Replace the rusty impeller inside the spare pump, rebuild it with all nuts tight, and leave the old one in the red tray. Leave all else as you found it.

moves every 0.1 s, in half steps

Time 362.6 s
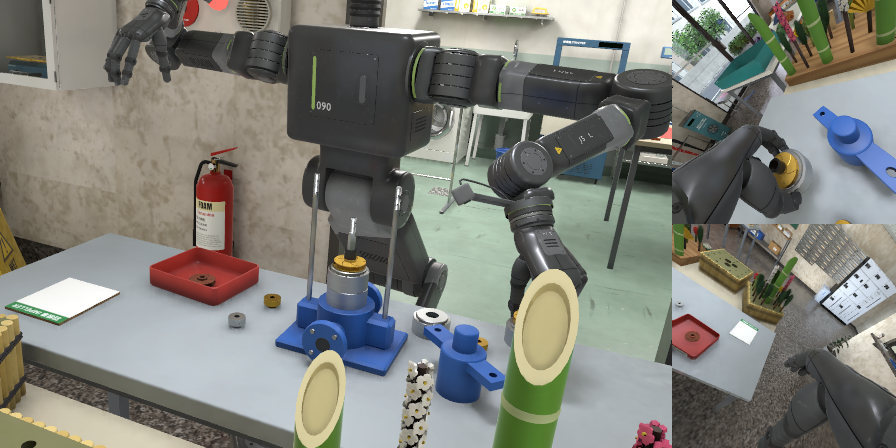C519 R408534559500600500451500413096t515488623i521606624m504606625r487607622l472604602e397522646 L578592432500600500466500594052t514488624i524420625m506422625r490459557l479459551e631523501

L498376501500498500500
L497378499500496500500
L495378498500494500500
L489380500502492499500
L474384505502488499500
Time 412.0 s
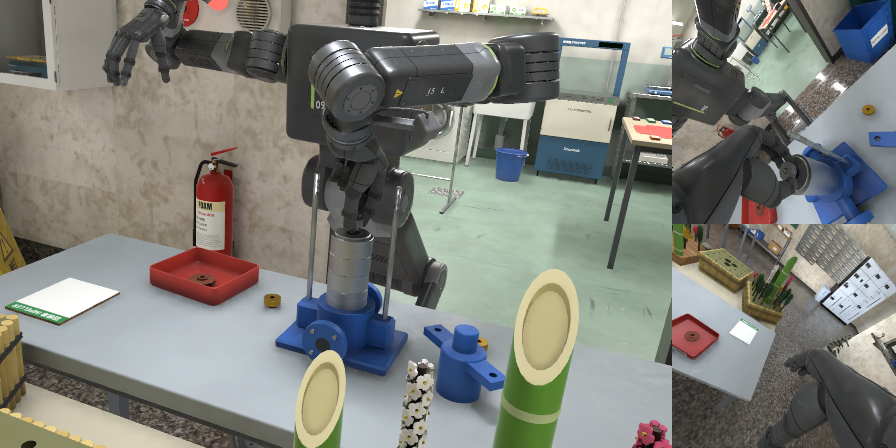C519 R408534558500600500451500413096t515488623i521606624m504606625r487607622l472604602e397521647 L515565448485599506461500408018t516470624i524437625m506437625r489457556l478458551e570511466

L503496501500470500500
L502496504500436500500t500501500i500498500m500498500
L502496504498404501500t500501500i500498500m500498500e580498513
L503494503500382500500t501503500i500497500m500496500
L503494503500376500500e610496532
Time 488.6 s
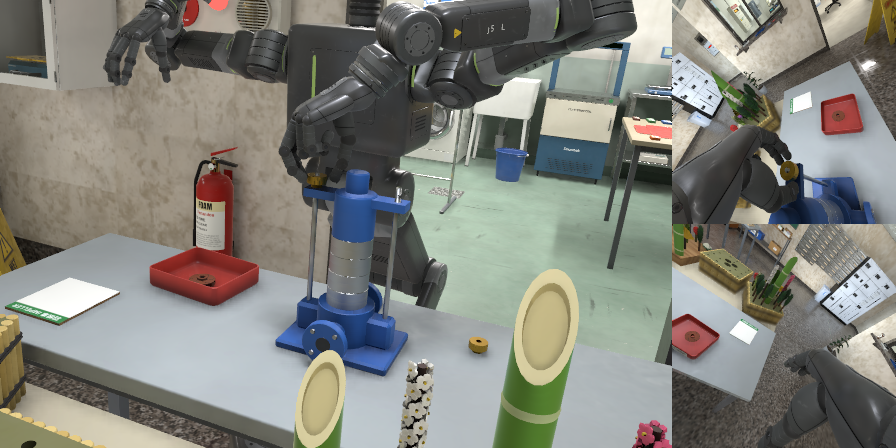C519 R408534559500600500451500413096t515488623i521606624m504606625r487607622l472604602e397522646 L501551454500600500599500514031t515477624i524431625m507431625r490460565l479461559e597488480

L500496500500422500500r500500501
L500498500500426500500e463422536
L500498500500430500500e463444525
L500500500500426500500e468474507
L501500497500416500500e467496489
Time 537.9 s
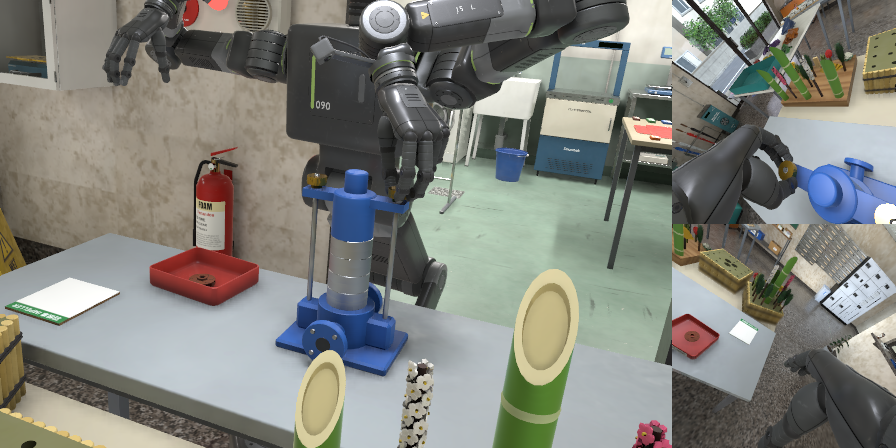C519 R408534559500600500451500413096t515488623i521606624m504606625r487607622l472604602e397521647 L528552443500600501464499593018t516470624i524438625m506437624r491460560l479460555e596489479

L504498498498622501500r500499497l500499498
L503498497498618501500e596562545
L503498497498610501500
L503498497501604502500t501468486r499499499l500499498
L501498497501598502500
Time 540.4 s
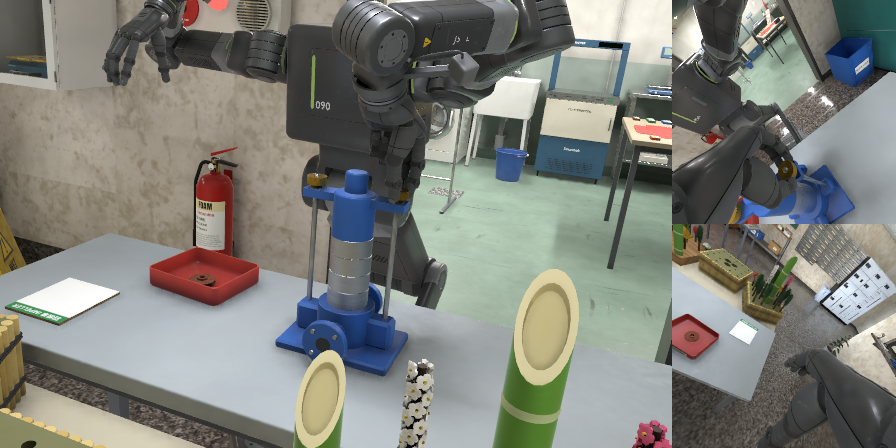C519 R408534558500600500451500413096t515488623i521606624m504606625r487607622l472604602e397521647 L528552443500600500454500411018t515470624i524437625m506437624r490457556l478459551e571495470

L501498502502522499500
hold
hold
L502496504500496500500t499474490i498512496m500513495
L502496504498494501500t499490497i499505499m500505498
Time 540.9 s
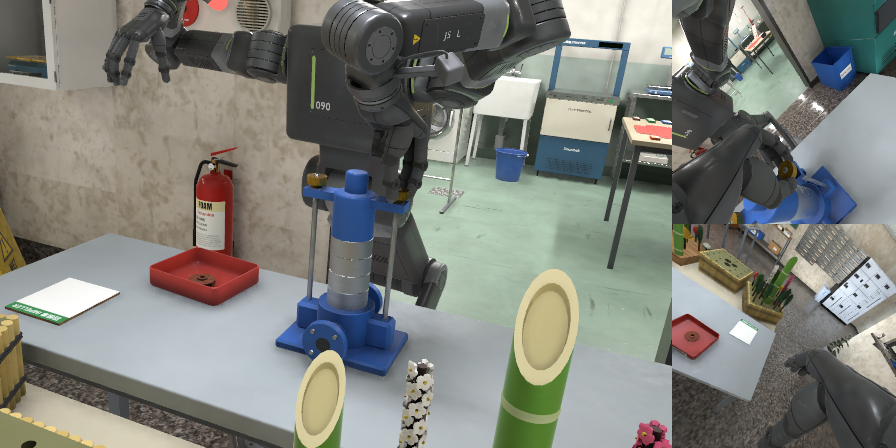C519 R408534558500600500451500413096t515488623i521606624m504606625r487607622l472604602e397522646 L528552443500600500446500416018t515470624i524437625m506437624r490457556l478459551e570495470

L501494502498484501500t500501500i500499500m500499500
L501494502500472500500i500499500e508496503
L501492502500440500500t500501500i500498500m500498500
L500492500500412500500t500501500i500498500m500498500
L502496499500394500500t500504500i500496500m500496500r500500501l500500501
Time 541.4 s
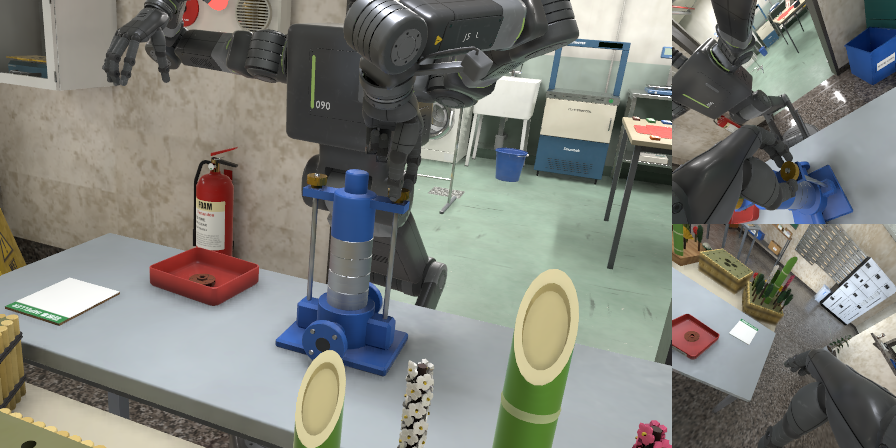C519 R408534559500600500451500413096t515488623i521606624m504606625r487607622l472604602e397521647 L528551443500600499481500402024t515473624i524434625m506434625r490457556l478459551e574495470

L504498498501392502500t500504500i499495500r500502504l500501503e582530507
L504498498501390502500t500503500i499497500r500503505
L504498498500390500500t500501500r500502506l501502506e600532523
L502498499500390500500l500500504
L501500502498390501500m500499500l500500503
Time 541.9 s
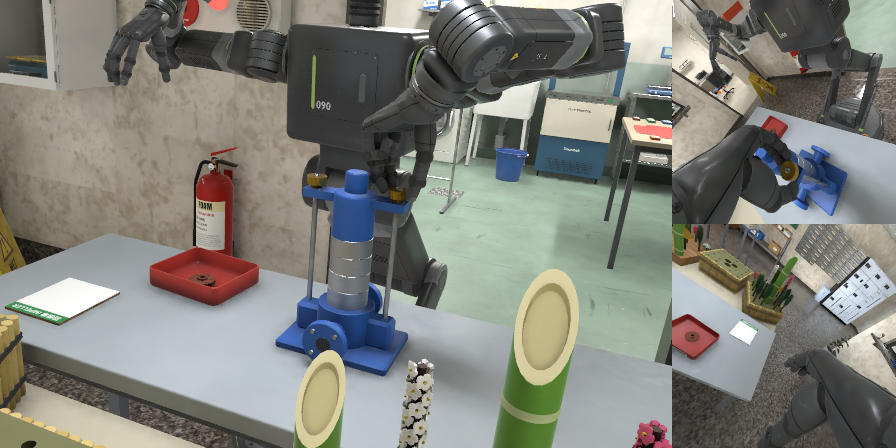C519 R408534558500600500451500413096t515488623i521606624m504606625r487607622l472604602e397521647 L528551443501600500566499425031t515477624i523430625m506431625r490460562l479460557e596501474

L500504500498390501500t500499500r500500502l500500502e594510550
L497506499501396502500r500500502
L497506499501432502500m500497501
L497500499501470502500m500499501r500500502l500500501
L499500498500494500500
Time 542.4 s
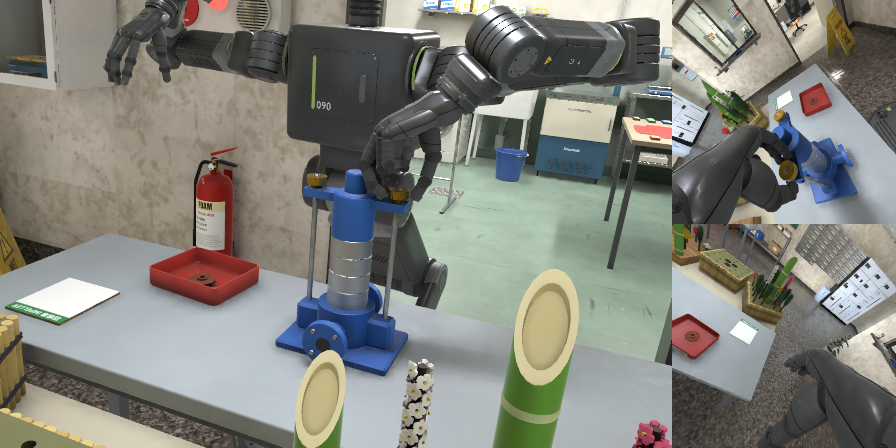C519 R408534559500600500451500413096t515488623i521606624m504606625r487607622l472604602e397522647 L529552443500600500598500482031t515476624i523431625m506430625r490460565l478460558e612504483

hold
L500500500
Lt500496500i500505500m500506499l501501501
Li500509500
Lt500496500i500504500m500506500
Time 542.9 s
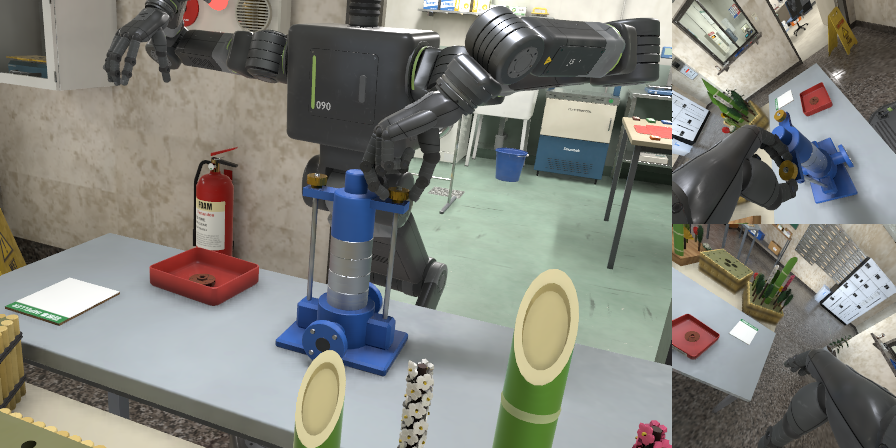C519 R408534559500600500451500413096t515488623i521606624m504606625r487607622l472604602e397521646 L528552443500600500599500483023t515473624i524435626m506435625r490460566l479461560e612504483

L500498500499502498500t500496500i500499500m500505500
L500500500499504498500t500501500
L500500500500506500500t501489497i499508498m500505498r500500499l500499499
L500500500501516502500t502478493i499514497m499509496r500500497l500500497
L500500500500528500500t501484496i499510498m500506497l501500497e478494486
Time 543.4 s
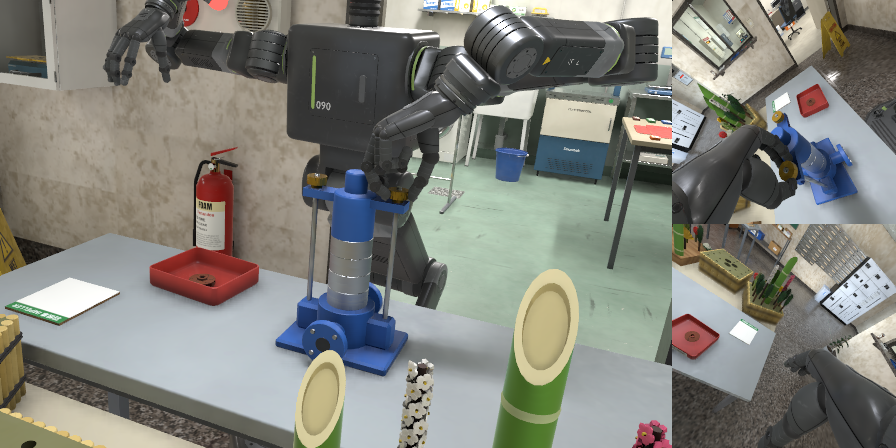C519 R408534559500600500451500413096t515488623i521606624m504606625r487607622l472604602e397521646 L528552443500600500597500476019t516471624i524436625m506437625r490460564l479461558e611504483

L500498500500542500500t501482494i499510497m500507496r500500497l501500497
L500498500500552500500t501479493i498511496m500509496r500500497l501500497
L500498500500558500500t500476491i498513495m500510495
L499498503500562500500t500474490i497515495m500512495r500500497l500500498e448492473
L499498503500562500500t500472488i497516494m500513494r500500497l500500498
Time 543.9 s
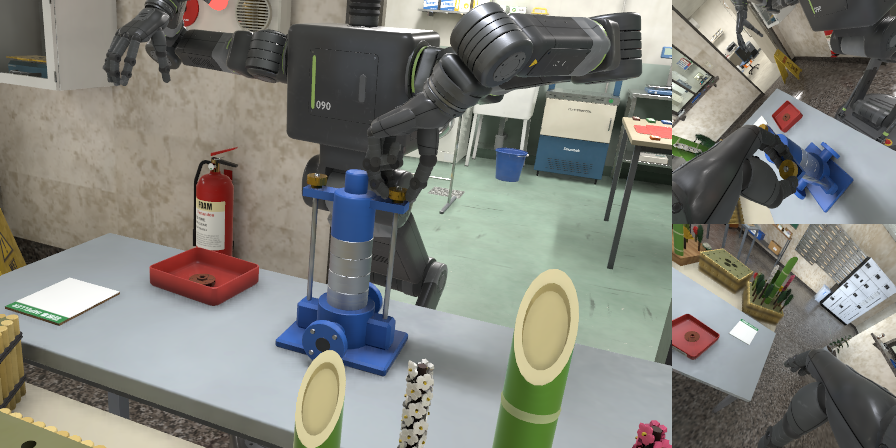C519 R408534558500600500451500413096t515488623i521606624m504606625r487607622l472604602e397521647 L528552443499600500577501436017t518470624i524436625m506438624r491460560l479461554e602503477

L499498503499562498500t500470487i497518494m500513494l500500498
L501498502499562498500r499499498l500499498
L502498504499562498500t498470487r499499498e445494479
L502498504500550500500l500499499
L502498504500528500500
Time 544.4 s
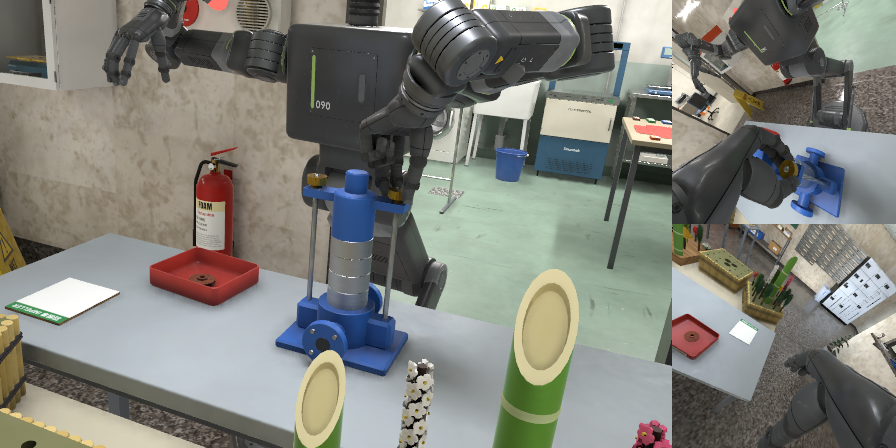C519 R408534558500600500451500413096t515488623i521606624m504606625r487607622l472604602e397521647 L528552443499600500540500408017t519470624i525437625m506439624r490460557l479460552e589502472

Lt497470487r500499499l500499499
hold
hold
L503498503499516498500t496469486r500498499l500499499
L503498503499532498500
L503498503499548498500
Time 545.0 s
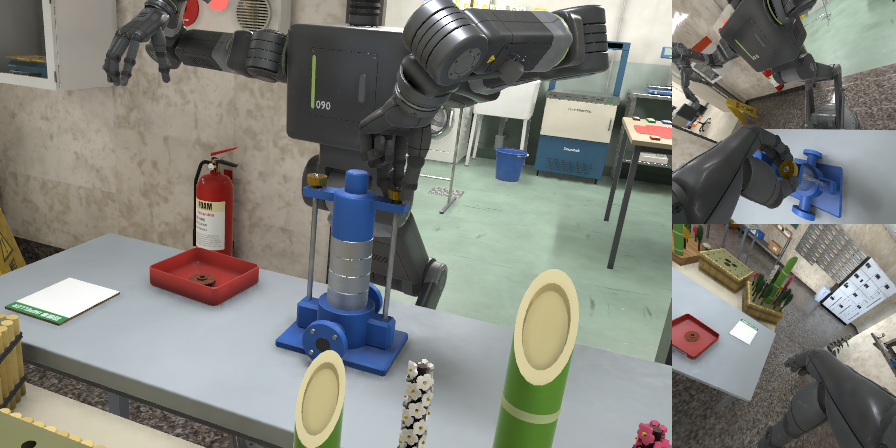C519 R408534558500600500451500413096t515488623i521606624m504606625r487607622l472604602e397521647 L528552443500600500529500404017t519470624i525437625m506438624r490457556l478458551e586502470

L503498503500554500500e458494490
L503498503500538500500t495470487
L503498503500518500500
hold
hold
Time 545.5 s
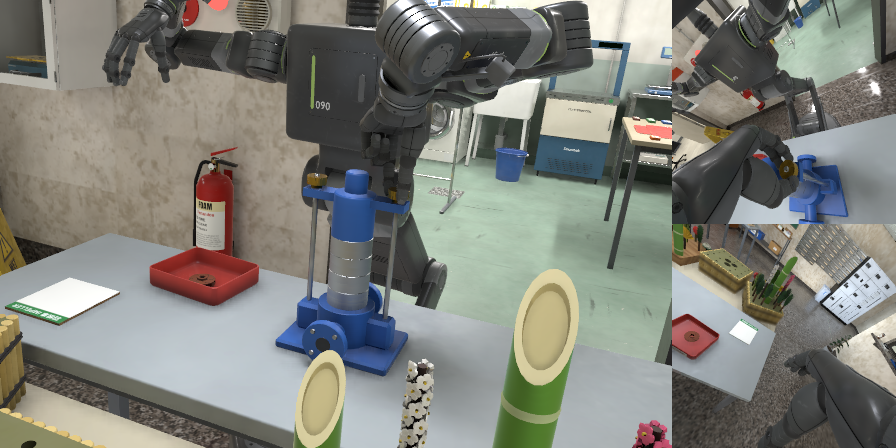C519 R408534558500600500451500413096t515488623i521606624m504606625r487607622l472604602e397521647 L528552443499600500505501400017t519469624i525437625m506439624r490457556l478458551e580501469

L503498503499516498500
L503498503499534498500t494470486
L503498503499550498500
L505498502500554500500e471486500
L505498502500538500500t493470486i496517493
